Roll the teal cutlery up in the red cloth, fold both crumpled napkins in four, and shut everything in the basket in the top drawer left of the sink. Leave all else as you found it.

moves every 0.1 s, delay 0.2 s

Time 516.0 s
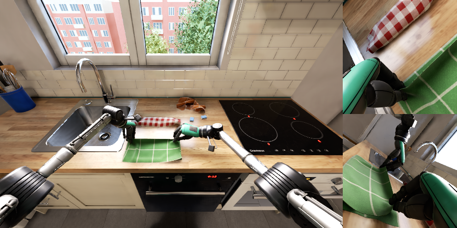C540 R506641362440579512423439516000t516547624i528551626m504549627r487547622l473549610e569588280 L446641362501595469487469406000t514459626i520449626m503450626r488453622l472451610e413584275 E500539

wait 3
Rt501519492i492489496m501494496r500502500l499502500 Lt504477491i500512495m501505497r499497501l499497501
Rt500501498i493500499m500507498r500511501l496512501 Lt502498498i501494500m500489500r499486502l497488502
Rt500483500i495517500m500519499r499521502l498520501 Lt501523500i501473501m501474500r498469502l498469501
Rt500471501i498522500m500520500r500521500l500523500 Lt501528500i500469500m501472500r499469500l502471500
Rt501471500i498520499m501518499r501519499 Lt501531499i500476499m501475499r501480498l502479498
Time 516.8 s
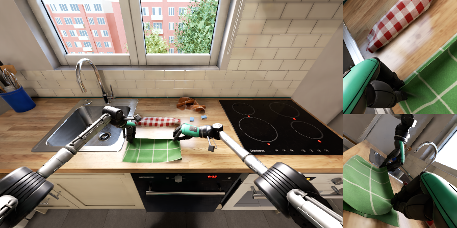C540 R506641362440579512423439516000t514546624i523555627m503554626r487554622l470556610e569588281 L445641362501595469487469406000t514459625i521446626m503444626r486444623l470443611e413584274 E500539

Rt500484500r501510498l502509499 Lt500517498i500486498m500487499r502492498l501488498
Ri499503499m500505500l501504499 Li500490499m500491499r502494499l501493498
Rt500495500 Lt500502500i500493499m500494500l501496499
Li500495499m500495500
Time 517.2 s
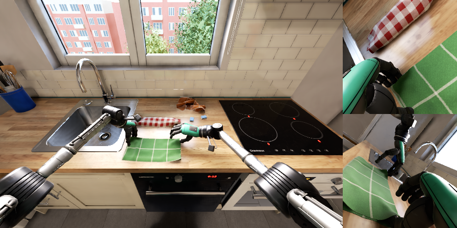C540 R506641362440579513423439516039t515521624i521576626m504574625r487575622l472576610e569588281 L446640362501595469487469406059t515491624i521417625m504417625r487418622l471414610e412584275 E500539

Rt499495500
Rt499494501 Li500498500
hold
L499501500m500498501
R501501500t499494501 Li500500501
R503500500 L499500502i500501501
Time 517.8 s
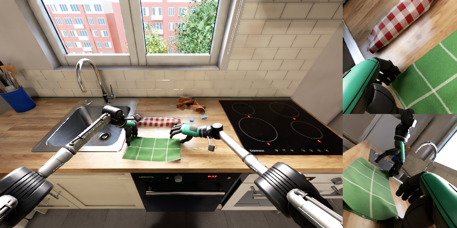C540 R506641363440579513423439516040t515520624i521576625m504575626r487576621l472577609e569588281 L446640362501595469487470406064t515492625i521412625m504413625r488414622l472412609e412584275 E500539

R506499500t500493501 L499498504
R509498501 L499496507i499501501m499499501
R512496502 L499494509i500502500
R514493502 L501492509500501500500m500502500
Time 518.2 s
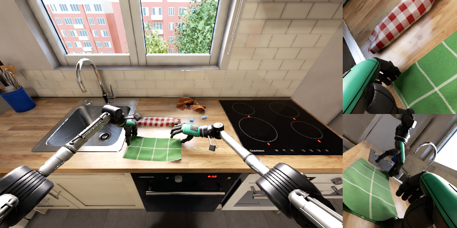C540 R507640362440579513423439516042t515518625i521576625m504575626r487576621l472577609e570588280 L445640363501595469487469406064t515492625i521413626m504412626r488414622l472412609e413584275 E500539

R515490501500501500500t499498500 L503489508501503500500
R518487500500503499500t500503499 L506487505503507500500
R521484500500504499500t500504499e525499490 L509485501505511500500
R523481500500505499500t500504500 L512482498506514501500
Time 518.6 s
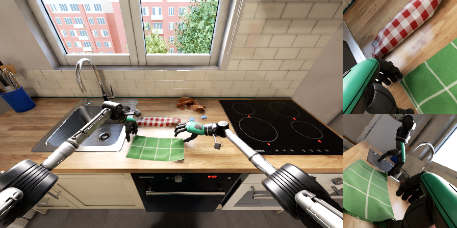C540 R513637363440579513423439517047t515514625i521576625m504575626r487576621l472577609e574588279 L445636366501595469484470406063t515492625i521415626m504413626r488414622l472412609e414582278 E500539

R524480499499505499500t500502500 L514481496506516501500
R524480498499506498500 L516482495506517500500
R524480499499507498500 L516484495506517499500
R524481499499508498500 L518486494505517498500
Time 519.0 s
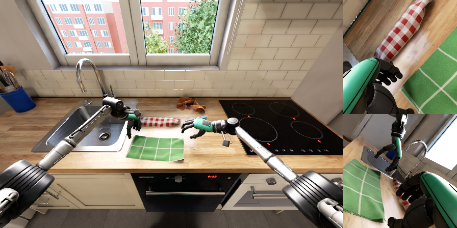C540 R523630363443581517423441523042t515518625i521576625m504575626r487576621l472577609e584587275 L450629366494597478466477409063t515492625i521415626m504414626r488414622l472412609e413581277 E500539

R523483499499509499500 L521489493504517498500
R522485499499510499500 L524493491503517497500
R521485499499510499500 L526496490503517497500
R521486499499511498500e523490485 L527498490502517497500
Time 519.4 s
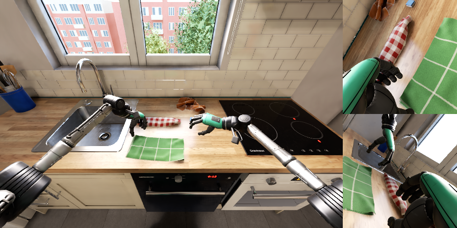C540 R532623363448582522424443533042t515518624i521576625m504575626r487576621l472577609e594586269 L458624364492599487444484419063t515492625i521415626m504414626r488414622l472412609e411582276 E500539

R520486499499512498500e523488485 L527498490502518497500
R520487499499512499500e521487485 L527498489502518496500
R520486499499511499500e519487486 L527498489502517496500
R520486498499511499500 L527498489502517496500
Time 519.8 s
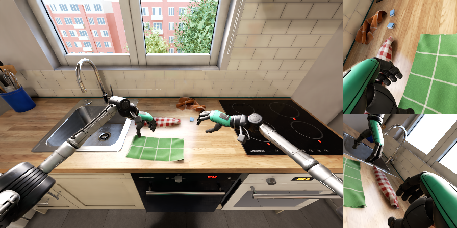C540 R541617363454584529429446546042t515518624i521576625m504575626r487576621l472577609e604582262 L469623360493599492425490435063t515492625i521415626m504414626r488414622l472412609e413583276 E500539

R520486499499512498500 L526498490502517497500
R520486500499512498500 L526498490502517497500
R520486499499511499500 L526498490502517497500
R519487499499511499500 L525500491502516497500
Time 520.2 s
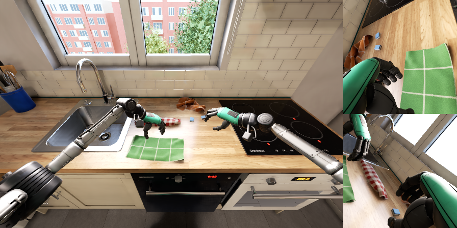C540 R550612363461586535437448558042t515518624i521576625m504575626r487576621l472577609e611576257 L480623356496600497411495454063t515492625i521415626m504414626r488414622l472412609e416584278 E500539

R517489499499511499500 L524503492502515497500
R515491500499510499500 L522507493501513498500
R514492500499510499500 L521510495500511498500
R513493500499510499500 L520511496500510499500
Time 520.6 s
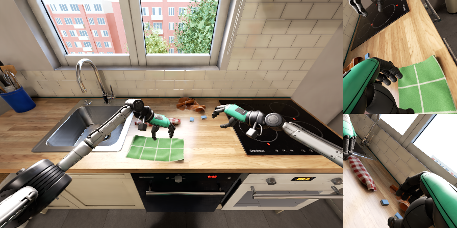C540 R557607363468586538445450566042t515518624i521576625m504575626r487576621l472577609e618569253 L489623353499600500404499473063t515492625i521415626m504414626r488414622l472412609e421584279 E500539

R512493499499510499500 L520512496500509499500
R511494499498509499500e506487496 L519512495500509499500
R510494499499509500500e505490496 L518512495500509499500
R509494500499507500500 L515509496500507500500
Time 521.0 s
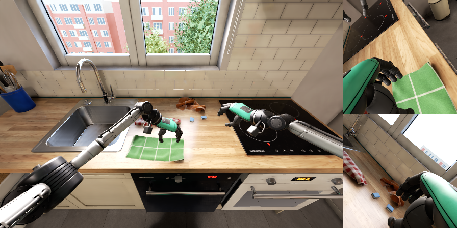C540 R563604363475588542455452575042t515518624i521576625m504575626r487576621l472577609e621562251 L499628351501600500401501489063t515492625i521415626m504414626r488414622l472412609e428585282 E500539

R507497500499505500500 L510507498500505500500
R504497500500503500500 L506503499
hold
hold
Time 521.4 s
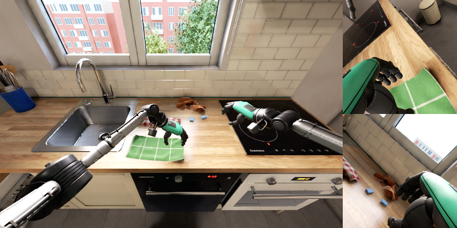C540 R567602363479588542462453579042t515518624i521576625m504575626r487576621l472577609e623559249 L504632350501600500400501499063t515492625i521415626m504414626r488414622l472412609e433585283 E500539

hold
hold
L500500500500501500500
hold
R500501500
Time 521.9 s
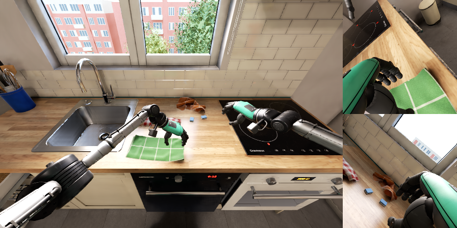C540 R567602363479588543462452579042t515518624i521576625m504575626r487576621l472577609e623559249 L505632350502600500400502499063t515492625i521415626m504414626r488414622l472412609e434585283 E500539

hold
hold
hold
L502502500
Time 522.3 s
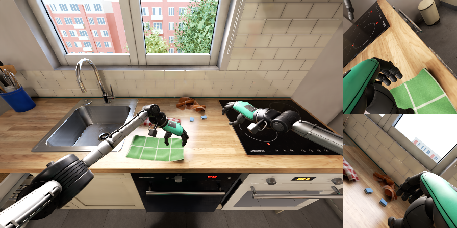C540 R567602363479588543462452579042t515518624i521576625m504575626r487576621l472577609e623560249 L505632350502600500400502500063t515492625i521415626m504414626r488414622l472412609e434585283 E500539

L504505500500502500500
L506509501501503500500
L506512501501504500500
L504515501
L502514500
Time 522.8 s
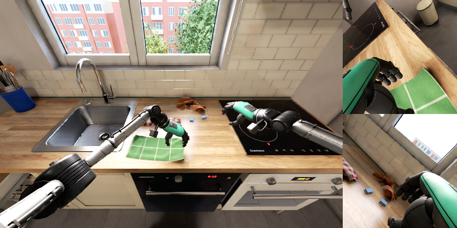C540 R567602363479588543462452579042t515518624i521576625m504575626r487576621l472577609e623560249 L506634350502600500400502502063t515492625i521415626m504414626r488414622l472412609e436584284 E500539

L500512500500500500500
L500509499
hold
hold
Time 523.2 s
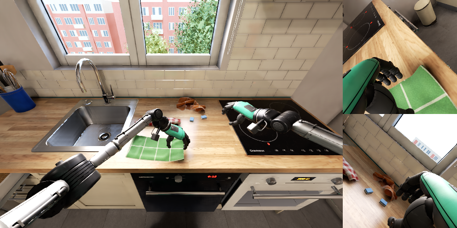C540 R567602363479588543462452579042t515518624i521576625m504575626r487576621l472577609e623560249 L507640350501600500400501504063t515492625i521415626m504414626r488414622l472412609e439585284 E500539

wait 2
L500500500
hold
L500501500
L500503500
L500504500
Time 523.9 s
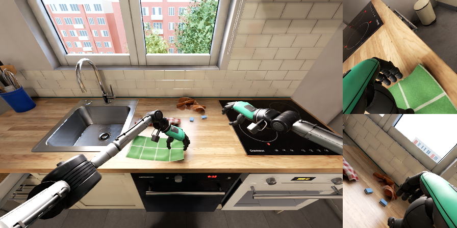C540 R567602363479588543462452579042t515518624i521576625m504575626r487576621l472577609e623560249 L507641350501600500400501504063t515492625i521415626m504414626r488414622l472412609e439585284 E500539

L500504500
L500503500
L500503500
L500504500
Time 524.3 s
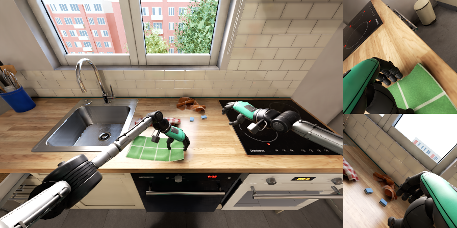C540 R567602363479588543462452579042t515518624i521576625m504575626r487576621l472577609e623560249 L507642350502600500400501504063t515492625i521415626m504414626r488414622l472412609e440585284 E500539

L500504500
hold
L499504500
hold
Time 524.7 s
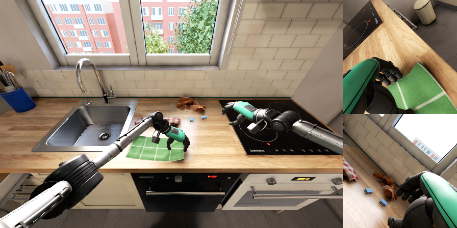C540 R567602363479588543462452579042t515518624i521576625m504575626r487576621l472577609e623560249 L507643351501600501400501504063t515492625i521415626m504414626r488414622l472412609e440585284 E500539

Lt499499500m500501500
L499504499
hold
hold
Lm500501499
Lt500498500
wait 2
L500504500499500502500m500499501
L500503500499500503500t500498500
